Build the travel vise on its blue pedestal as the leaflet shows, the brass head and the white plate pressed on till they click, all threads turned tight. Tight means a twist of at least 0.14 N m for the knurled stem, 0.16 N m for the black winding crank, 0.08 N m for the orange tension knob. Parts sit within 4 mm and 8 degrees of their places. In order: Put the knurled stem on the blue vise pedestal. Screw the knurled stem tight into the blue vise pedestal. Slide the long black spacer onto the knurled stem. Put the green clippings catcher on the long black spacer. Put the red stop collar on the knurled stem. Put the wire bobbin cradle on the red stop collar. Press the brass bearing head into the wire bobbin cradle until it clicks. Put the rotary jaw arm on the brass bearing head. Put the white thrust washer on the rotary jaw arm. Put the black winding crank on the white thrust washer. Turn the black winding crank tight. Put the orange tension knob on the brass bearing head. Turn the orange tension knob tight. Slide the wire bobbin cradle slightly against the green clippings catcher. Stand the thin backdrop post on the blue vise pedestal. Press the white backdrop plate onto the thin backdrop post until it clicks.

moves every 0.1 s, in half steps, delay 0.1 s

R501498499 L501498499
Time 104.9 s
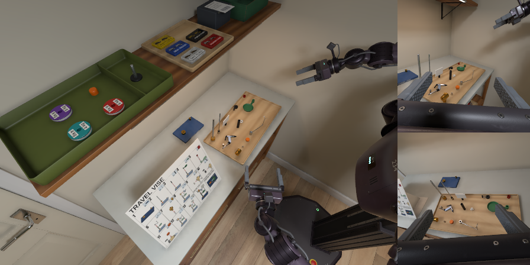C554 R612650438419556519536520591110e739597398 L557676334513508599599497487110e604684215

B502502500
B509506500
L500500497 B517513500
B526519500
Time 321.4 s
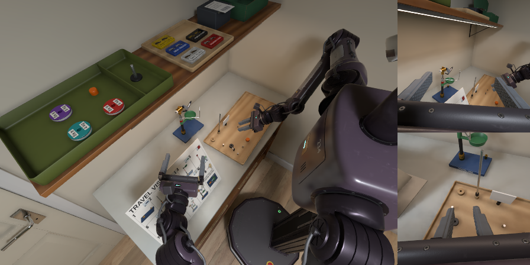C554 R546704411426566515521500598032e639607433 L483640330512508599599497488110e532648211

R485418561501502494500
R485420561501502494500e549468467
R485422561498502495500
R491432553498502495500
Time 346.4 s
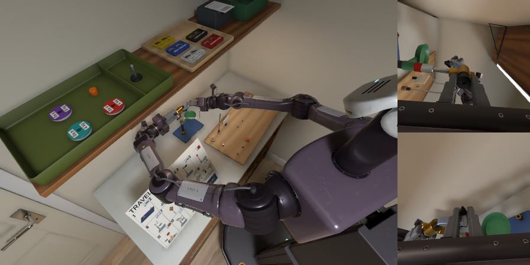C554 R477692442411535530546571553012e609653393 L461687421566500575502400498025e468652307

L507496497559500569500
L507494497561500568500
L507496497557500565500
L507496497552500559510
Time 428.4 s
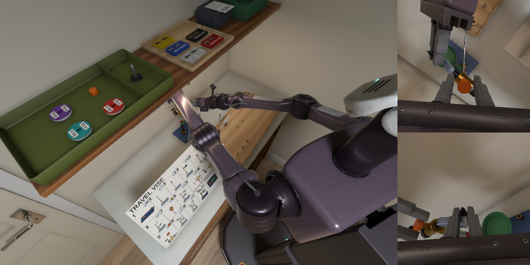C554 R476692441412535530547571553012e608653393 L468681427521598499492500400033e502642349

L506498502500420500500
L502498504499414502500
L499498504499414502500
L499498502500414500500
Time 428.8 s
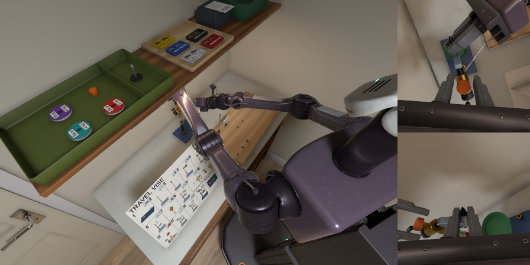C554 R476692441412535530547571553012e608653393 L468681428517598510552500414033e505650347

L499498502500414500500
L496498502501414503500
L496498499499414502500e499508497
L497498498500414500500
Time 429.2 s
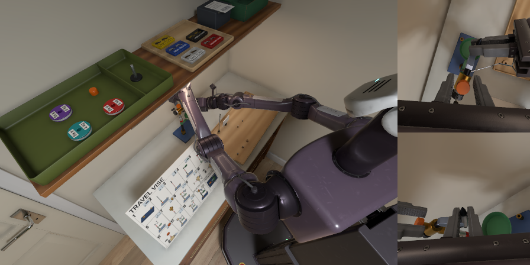C554 R476692441412535530547571553012e608653393 L467681429507598519594500465033e506655345

L494498498500414500500
L495496497500414500500
L496496495500416500500
L497498493499418502500
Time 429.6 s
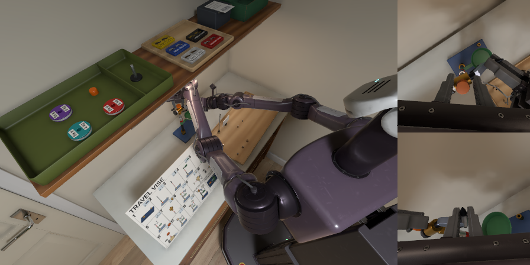C554 R476692441412535530547571553012e608653393 L465681429494598519595500531033e505656345

L496498492499426502500
L499496494500456500500
L503496495500486500500
hold
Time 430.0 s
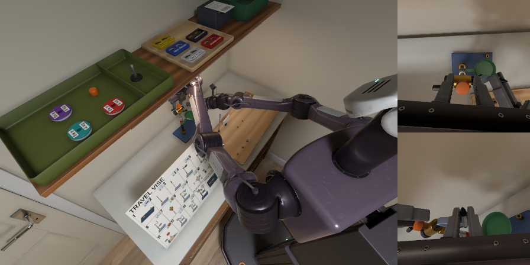C554 R476692441412535530547571553012e608653393 L464681429486598515573500569033e505651347

hold
hold
hold
L503496495500500500467
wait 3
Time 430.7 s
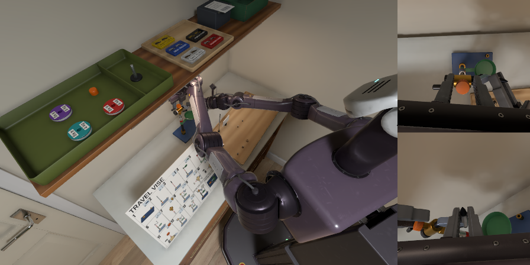C554 R476692441412535530547571553012e608653393 L464681428486598514573500568033e505651347

hold
hold
L505498496500514500500
L507498497500538500500
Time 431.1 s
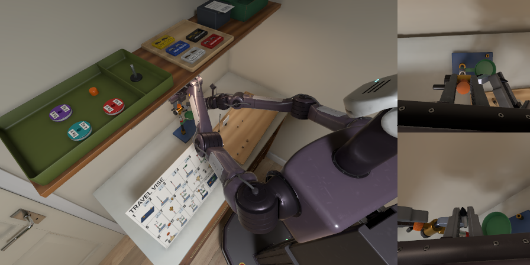C554 R476692442412535530547571553012e608653393 L464681428486598515574500567023e505651347

L508498498500560500500
L510498500502580501500
L513498499502592501500
L512498496500594500500
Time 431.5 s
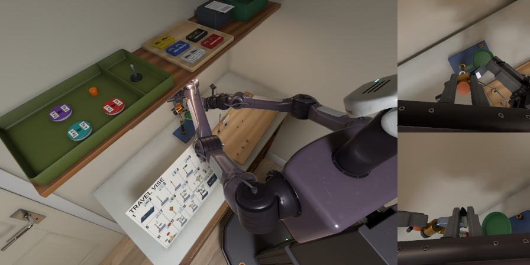C554 R476692441412536530547571553012e608653393 L466681429495598519598500521023e505655345

L512498496500594500500
L513498495501596498500
L512498493501596498500
L510498492502594501500
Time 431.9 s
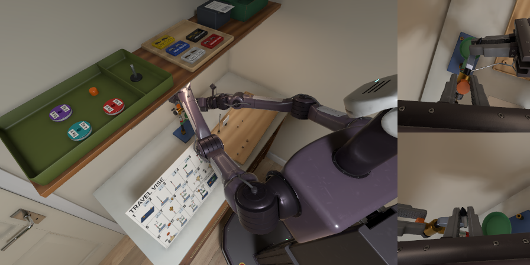C554 R476692441412536530547571553012e608653393 L467681428510598517586500450022e506656345

L509498490502594501500
L508498488500594500500
L507498490500592500500
L505498489501588498500
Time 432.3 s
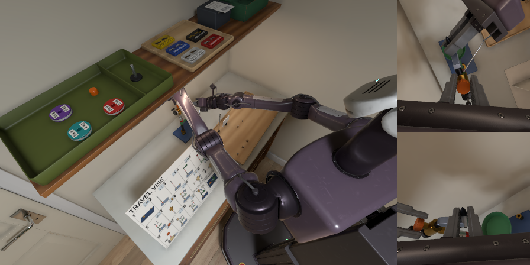C554 R476692441412535530547571553012e608653393 L469681427519598506531500405022e505650347

L504498491501566498511
L504498493502530501500
L505498496502506501500
hold
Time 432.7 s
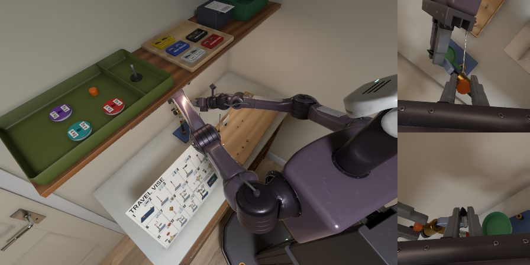C554 R476692441412535530547571553012e608653393 L469681426520598498492500400022e502644348

hold
hold
L505496496500486500500
L504496498500462500500
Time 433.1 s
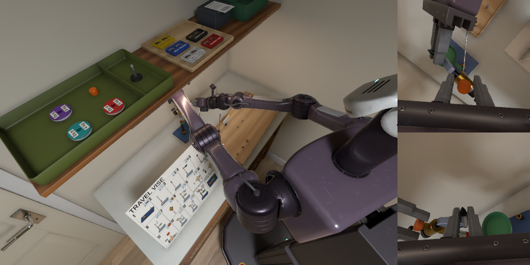C554 R476692441412535530547571553012e608653393 L469682426520598499494500400033e502644348

L504498501500438500500
L503498502500420500500
L502498504500410500500
L499498504499406502500
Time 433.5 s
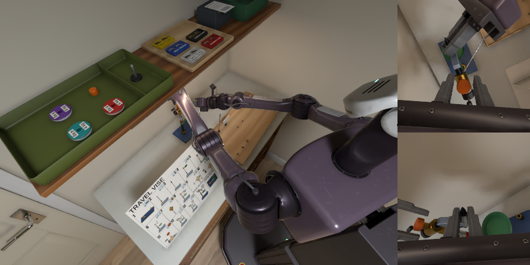C554 R476692441412535530547571553012e608653393 L468681427519598509544500410033e505649347

L498498503499404502500
L496498502502404501500
L494498501500406500500
L494498498500406500500e498500499
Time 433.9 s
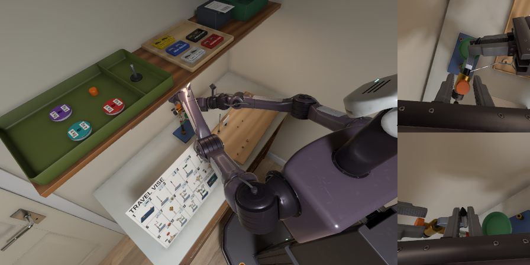C554 R476692441412535530547571553012e608653393 L467681429507598519593500463033e506655345

L494498498499406502500
L495498497499406502500
L496496495500408500500
L496498492500412500500
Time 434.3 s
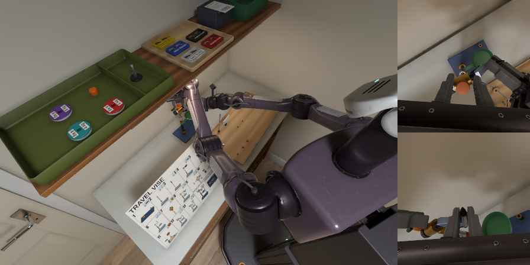C554 R476692441412535530547571553012e608653393 L465681429493598519594500535033e505655345

L497496493500434500500
L502496494500470500500
hold
L503496495499500502500
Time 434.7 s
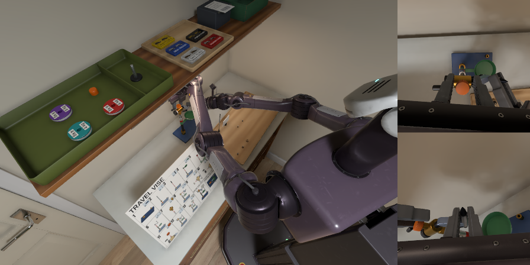C554 R476692441412535530547571553012e608653393 L464682428486598515573500568033e505650347

hold
hold
L506498494
L506498494501500498467
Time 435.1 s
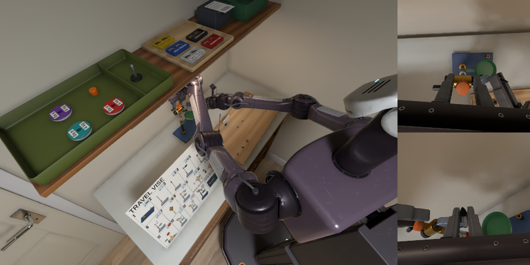C554 R476692441412535530547571553012e608653393 L464681428486598514573501568033e505650347

hold
L505496496
hold
hold
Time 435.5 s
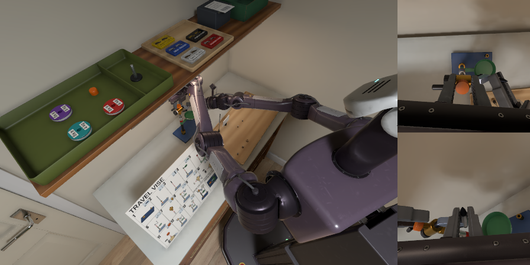C554 R476692441412536530547571553012e608653393 L464682428487598515573500568023e505650347

hold
L505496496500504500500
L507496497500524500500
L508496498500550500500
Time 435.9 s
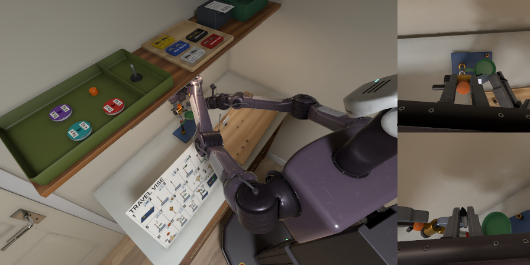C554 R476692442412535530547571553012e608653393 L464682428487598515576500565023e505650347

L511496498500572500500
L511496498502588501500
L514496497502594501500
L512496496500594500500
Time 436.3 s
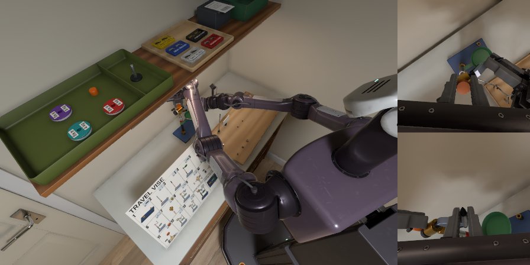C554 R476692441412535530547571553012e608653393 L466682429497598520599500512023e505655345

L513496495500594500500
L513496495501594498500
L512496493501594498500
L511496491501594498500
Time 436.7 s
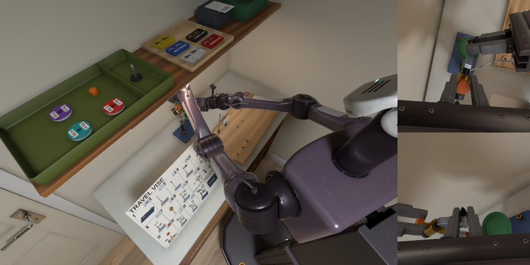C554 R476692441412536530547571553012e608653393 L468682428512598516582500442023e506655346

L509496490502594501500
L508496488502594501500
L507496490500592500500
L504496491501580498511
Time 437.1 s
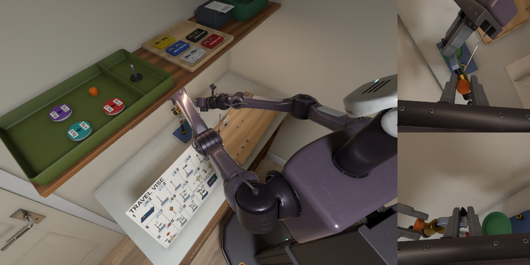C554 R476692441412535530547571553012e608653393 L469682427519598504522500402022e504649347

L504496493501548498500
hold
L505496496
hold
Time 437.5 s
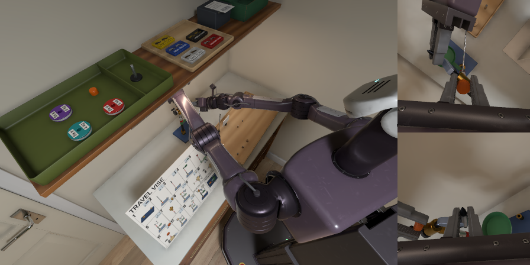C554 R476692441412535530547571553012e608653393 L469682426521598497491499400022e502642349

hold
hold
L505496496502500501500
hold
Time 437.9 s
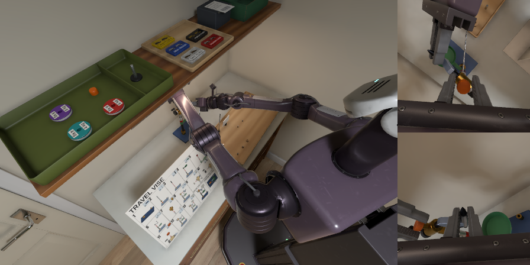C554 R476692441412535530547571553012e608653393 L469681426520598498492499400033e502643349

hold
L505498496502494501500
L504498498502474501500
L506498499500452500500
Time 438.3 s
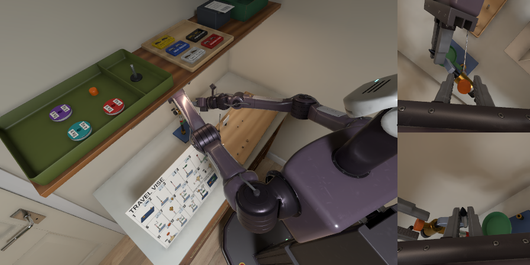C554 R476692441412535530547571553012e608653393 L469681427520598499496500400033e503644349

L504498501500428500500
L502498504500412500500
L499498504500406500500
L498498503500404500500
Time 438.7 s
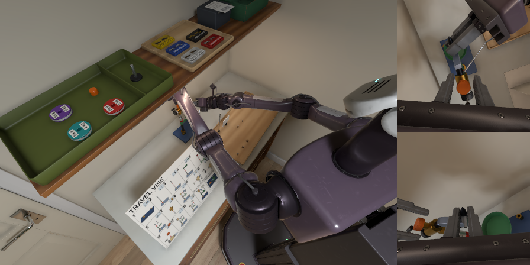C554 R476692441412535530547571553012e608653393 L469681428517598511552500414033e505650347

L497498501500406500500e504518493
L496498499499406502500
L496498499499406502500
L496498499500406500500
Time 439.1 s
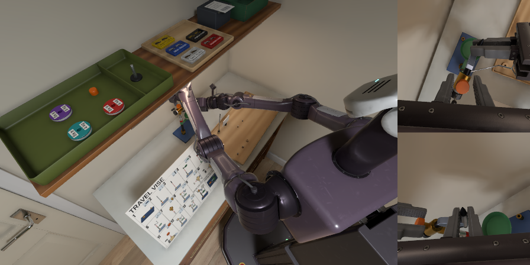C554 R476692441412535530547571553012e608653393 L467681429506598519596500472033e506656345

L494498498500404500500
L493498496500406500500
L496498492500410500500e499474512
L496496492499418502500e504470515
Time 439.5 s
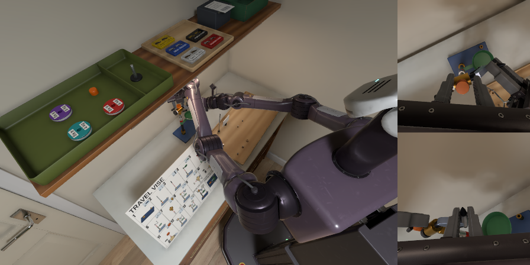C554 R476692441412535530547571553012e608653393 L465682429492598518590500543033e505654345

L499496494499452502500
L503496495500486500500
L503498495500498500500
L503498495
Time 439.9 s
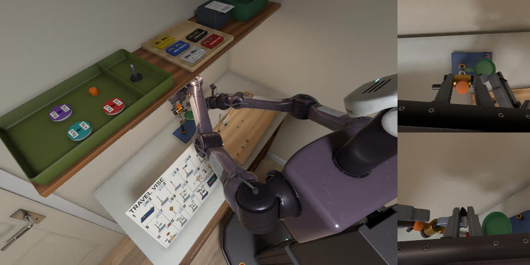C554 R476692441412535530547571553012e608653393 L464681428486598515573500568033e505651347

hold
hold
L503498495500500500467
hold
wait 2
